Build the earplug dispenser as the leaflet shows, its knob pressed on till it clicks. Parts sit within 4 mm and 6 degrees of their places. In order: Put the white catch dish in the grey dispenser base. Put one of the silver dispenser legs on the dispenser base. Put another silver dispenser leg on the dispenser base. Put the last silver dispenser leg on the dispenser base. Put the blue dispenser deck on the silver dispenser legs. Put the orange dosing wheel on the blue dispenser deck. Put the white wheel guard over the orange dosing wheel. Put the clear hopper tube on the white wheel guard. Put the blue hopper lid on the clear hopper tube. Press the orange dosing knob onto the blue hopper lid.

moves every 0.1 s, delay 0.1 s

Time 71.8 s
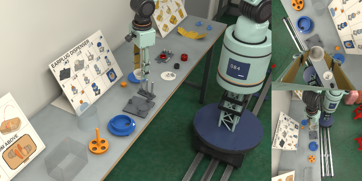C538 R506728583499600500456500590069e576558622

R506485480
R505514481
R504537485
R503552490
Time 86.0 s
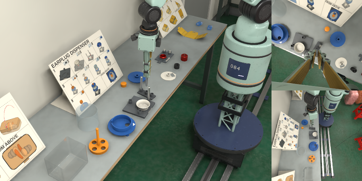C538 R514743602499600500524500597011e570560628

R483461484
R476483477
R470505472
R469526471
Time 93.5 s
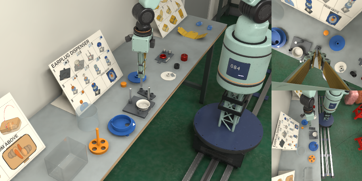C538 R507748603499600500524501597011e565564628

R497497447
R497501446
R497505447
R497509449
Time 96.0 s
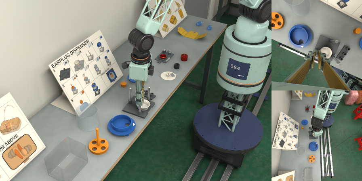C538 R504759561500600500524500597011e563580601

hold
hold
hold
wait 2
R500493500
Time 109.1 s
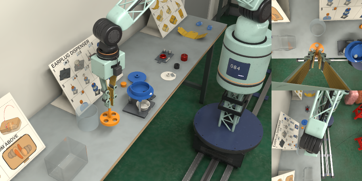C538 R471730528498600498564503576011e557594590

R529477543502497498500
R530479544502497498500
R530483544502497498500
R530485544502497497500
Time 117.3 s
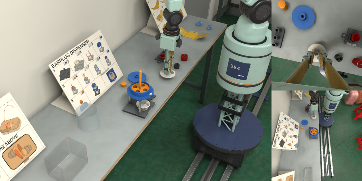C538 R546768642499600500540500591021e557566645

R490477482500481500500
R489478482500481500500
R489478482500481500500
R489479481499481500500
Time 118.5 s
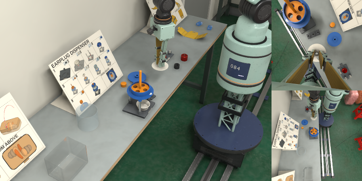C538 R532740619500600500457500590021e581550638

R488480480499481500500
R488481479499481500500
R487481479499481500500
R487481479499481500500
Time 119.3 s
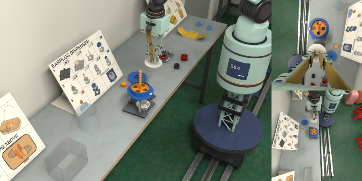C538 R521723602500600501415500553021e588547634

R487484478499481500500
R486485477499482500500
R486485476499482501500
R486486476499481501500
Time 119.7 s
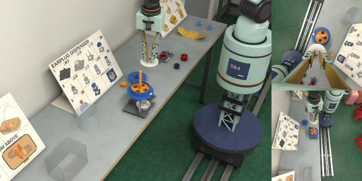C538 R515716592500600501404500527021e589548631

R486488476499481500500
R485491476499481500500
R485497475499481500500
R486505477499482501500
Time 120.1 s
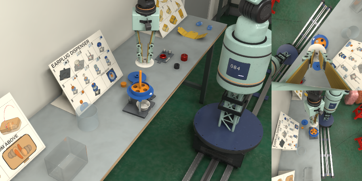C538 R509711582501600500400501498021e587550627

R490513484499487501500
R495515492499492501500
R499510498
hold
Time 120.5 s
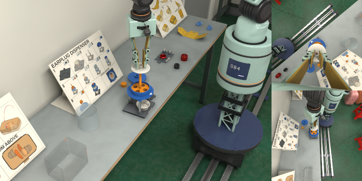C538 R505714575501600501402501478021e582555621

hold
R500500500
hold
hold
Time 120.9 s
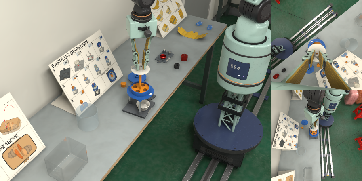C538 R505715575500600500403500478021e582554622

R500502499
R500505499
R499508499
R499509500
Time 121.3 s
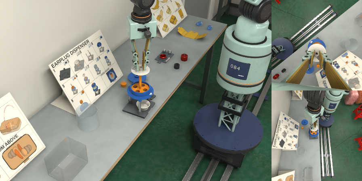C538 R505717575500600500403500478021e582555621

R500513500
R501517500
R501523500
R500527500
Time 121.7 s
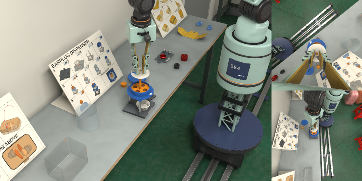C538 R505722575500600500403500478021e579557620

R500529500
R500529500
R500527500
R500525500
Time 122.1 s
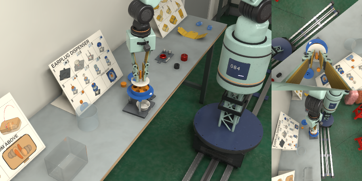C538 R505734575500600500403500478021e573563616

R500519500
R501512500
R501508500
R500507500
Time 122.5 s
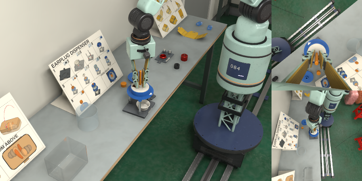C538 R505742575500600500403500478021e569567614

R500504500
hold
hold
R500501500500500500515
hold
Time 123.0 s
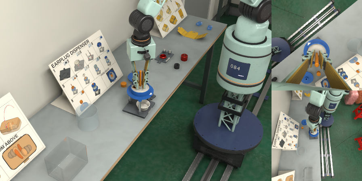C538 R505744575500600500403500478021e569568613

hold
hold
hold
hold
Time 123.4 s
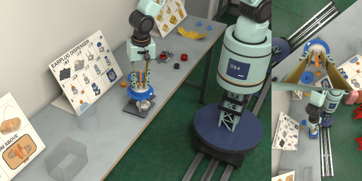C538 R505744575500600500403500478036e568568613

R500491500
R500480500
R500464500
R500453500500500500540
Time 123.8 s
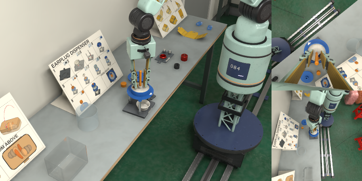C538 R505740575500600500403500478036e571566614

R500445500500500499540
R497446499501500499540
R483461492501500499540
R468478485501500499540
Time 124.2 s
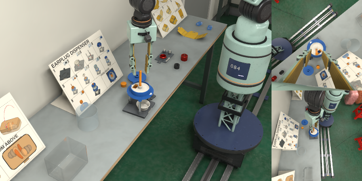C538 R504719575499600499403499478058e581556621

R455498479501500499540
R450510477500500499540
R449519476500500500530
R449524477
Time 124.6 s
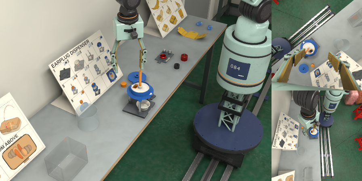C538 R488714567501600500403501478115e572564616

R451528477
R452530478
R454532478
R455534478498499503500
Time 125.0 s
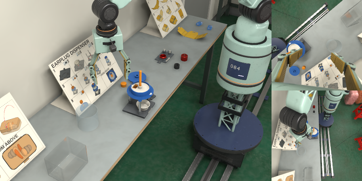C538 R468724558502600501403503478131e555583608

R456537480
R458539481
R462543482
R468544485
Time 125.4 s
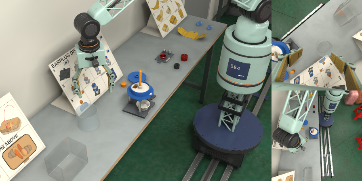C538 R449738549502600501403503477131e541605601

R479537490
R489527495
R496514498
hold
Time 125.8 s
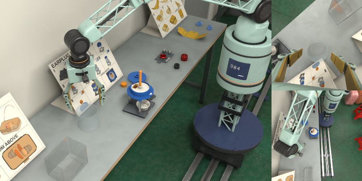C538 R440753545502600501403502477131e534623598

hold
hold
R500506500
R500513500
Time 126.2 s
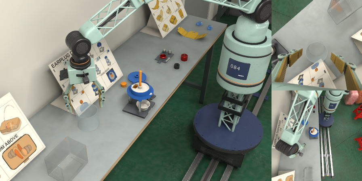C538 R440754545500600500403500477131e534622598

R500521500
R500524500
R500520500
R500513500
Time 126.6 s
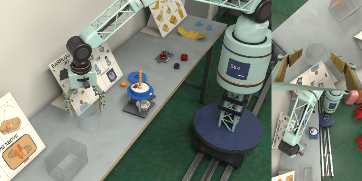C538 R440761545500600500403500477131e532626597

R500505500
hold
hold
R500499500500500500464
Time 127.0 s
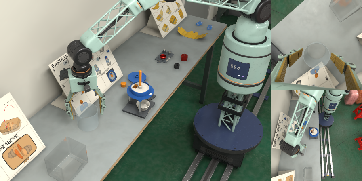C538 R440765545500600500403500477131e532627597

hold
hold
hold
hold
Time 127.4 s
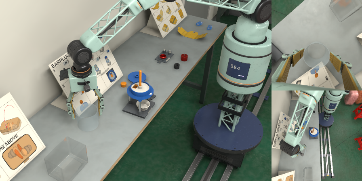C538 R440765545500600500403500477109e532627597

hold
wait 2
R501493500
R501483500
R504466502
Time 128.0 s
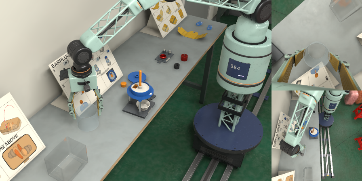C538 R440764545500600500403500477106e532627597

R509455504
R515448507
R520448509
R524452511
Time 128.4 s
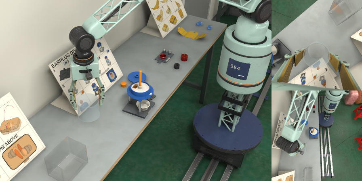C538 R443747546498600499403498477106e538612600

R528454513
R531456515
R534458516
R536461517
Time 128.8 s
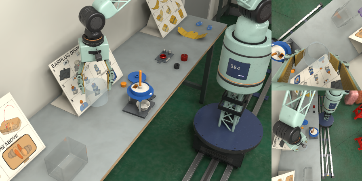C538 R455728552498600499403497477106e549592605

R538463518
R539466519
R541468520
R543471521
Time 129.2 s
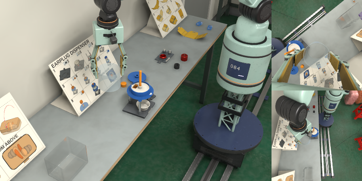C538 R471712559498600499403497477106e563573612

R544474521
R546477522
R546483522
R544496521
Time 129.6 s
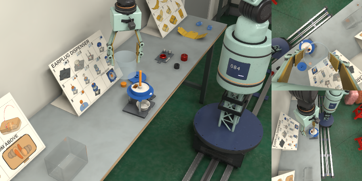C538 R489701568498600499403497477106e579557621

R538511518
R523531511
R509545504
R500553500
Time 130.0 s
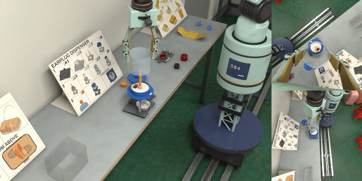C538 R505705575498600499403498477106e587550624

R500550500
R500537500
R500524500
R501509501
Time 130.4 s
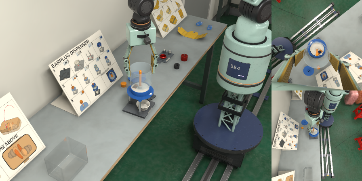C538 R505725575501600500403501477106e577559618

hold
R500499500
hold
hold
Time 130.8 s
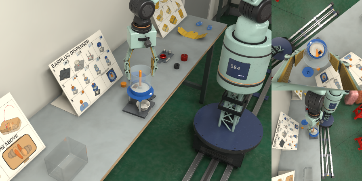C538 R505728575500600500403500477106e577560618

hold
R500503500
R500506500
R500508500
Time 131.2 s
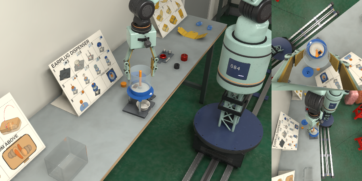C538 R505728575500600500403500477106e576560618

R500508500
R500510500
R500511500
R500510500
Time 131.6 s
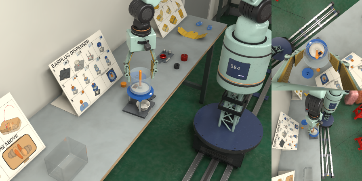C538 R505732575500600500403500477106e574562617

R500509500
hold
R500502500
hold
